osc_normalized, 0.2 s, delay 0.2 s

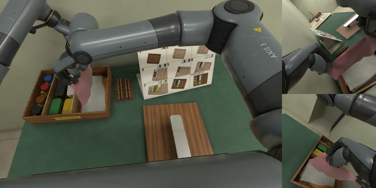R 454 216 249, -1 0 -100, 6 100 0, 0, tips 18 47 120, 25 60 124, 6 55 123, -14 43 57. L 631 210 245, 0 0 -100, 4 100 0, 0, tips 17 -42 122, 24 -56 125, 6 -52 123, -14 -42 56. Base. Head -6 58. Camera 120 -7 660, 52 -5 -85, -10 -100 0

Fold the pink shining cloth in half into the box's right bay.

[0.000, 0.000, 0.000, 0.000, 0.000, 0.000, 1.00, 0.000, 0.000, 0.000, 0.000, 0.000, 0.000, 0.000, 0.000, 0.000, 0.000, 0.000, 0.000, 0.000, 0.000, 0.000, 0.000, 0.000, 0.000, 1.00, 0.000, 0.000, 0.000, 0.000, 0.000, 0.000, 0.000, 0.000, 0.000, 0.000, 0.000, 0.000, -0.002, 0.000, 0.001, 0.000, 0.000]
